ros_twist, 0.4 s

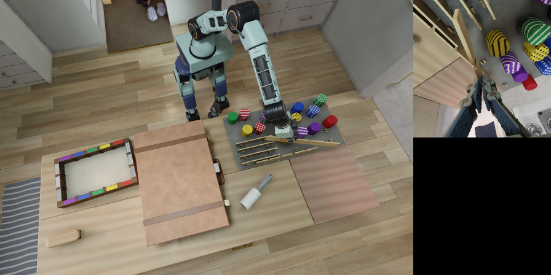R 689 161 171, 27 44 -86, -85 52 0, 4. Base. Camera 862 -358 1116, -34 15 -93, 42 91 -1

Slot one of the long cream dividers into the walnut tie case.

twist: {linear: {x: -0.073, y: -0.220, z: 0.063}, angular: {x: -0.01, y: -0.01, z: -0.50}}
gripper: {position: 0.000}
cmd_vel: {linear: {x: 0.000, y: 0.000}, angular: {z: 0.000}}
